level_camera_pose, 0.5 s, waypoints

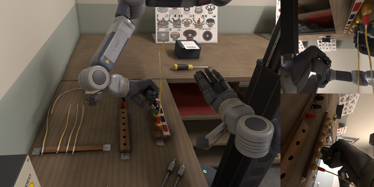R 65 428 552, 74 62 -27, 34 0 94, 2, tips 15 35 124, 15 61 125, 6 43 74, -10 40 66, -22 39 59. L 182 297 541, -46 -46 76, -39 -66 -64, 0, tips 15 -41 123, 22 -51 126, 4 -50 125, -12 -51 122, -27 -53 109. Base. Camera 493, 2 56 83, 100 -3 0
R516607388574562473534500594002t500500500i500500500m500500500r500500500l500500500 L546574385454454576461434436000t500500500i500500500m500500500r500500500l500500500 B500500500

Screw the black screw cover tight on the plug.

R517607389518562423597500522000t501509497i501493498m500500497r500500497l501500498 L546574386454454576461434436000t500498499i499503499m500501500
